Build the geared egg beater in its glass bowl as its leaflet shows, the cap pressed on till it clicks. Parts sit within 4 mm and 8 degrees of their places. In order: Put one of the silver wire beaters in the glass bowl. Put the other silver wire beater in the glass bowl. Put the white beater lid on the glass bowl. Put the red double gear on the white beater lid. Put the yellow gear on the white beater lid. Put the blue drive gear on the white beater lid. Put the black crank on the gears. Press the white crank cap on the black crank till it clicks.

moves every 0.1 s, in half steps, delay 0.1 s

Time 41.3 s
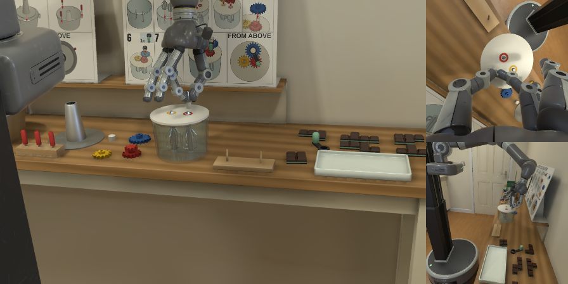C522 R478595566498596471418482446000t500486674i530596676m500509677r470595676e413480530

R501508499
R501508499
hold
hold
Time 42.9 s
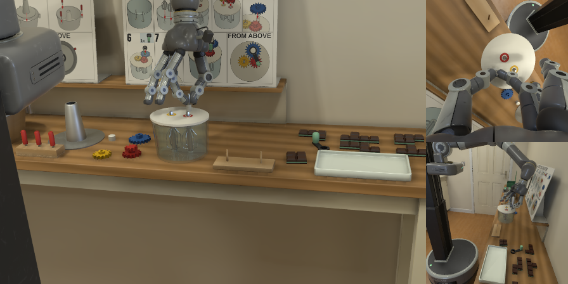C522 R478596566498596471418482446000t500486674i530596676m500509677r470595676e414481531

R497490500499498499500
R497492500
R500500500500500500500
R500506500
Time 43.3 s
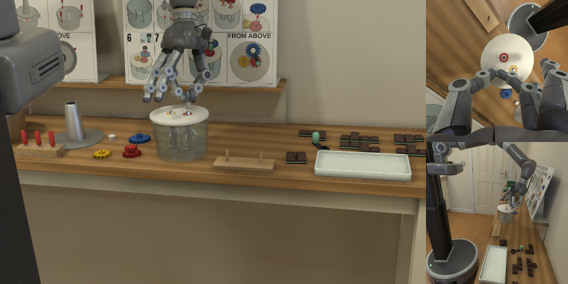C522 R477595566499596471418482446000t500486674i530596676m500509677r470595676e413481530

R500510500
R500508500
hold
hold
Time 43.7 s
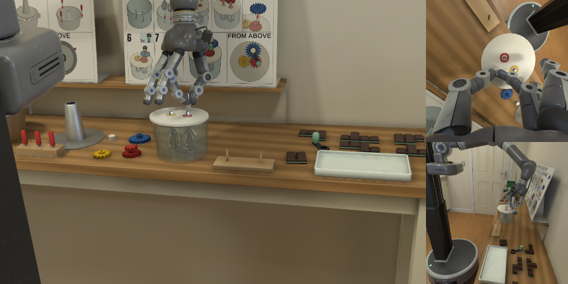C522 R478596566498596471418482446000t500486674i530596676m500509677r470595676e413482531

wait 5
R499490499
R499476499
R500468500
R500468500
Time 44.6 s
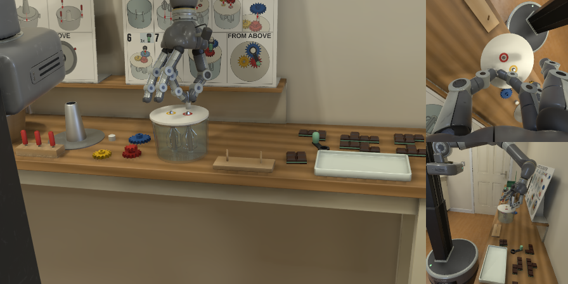C522 R477594566498596471418482446000t500486674i530596676m500509677r470595676e412480530

R500468500
R500472500
R500482500
R500494500
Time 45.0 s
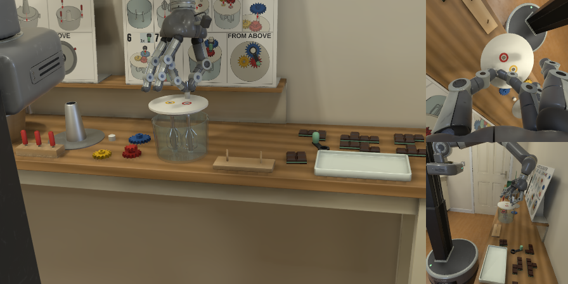C522 R477587566498596471418482446000t500486674i530596676m500509677r470595676e412476529

hold
hold
R500508500499502499500
R500516500500504497500
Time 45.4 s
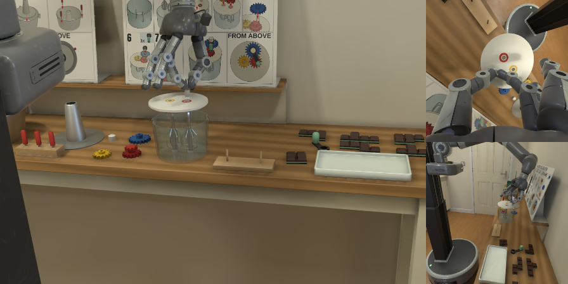C522 R477586566498596471418482446000t500486674i530596676m500509677r470595676e412475529

R500518500
R500514500501502499500
R500512500
R500512500
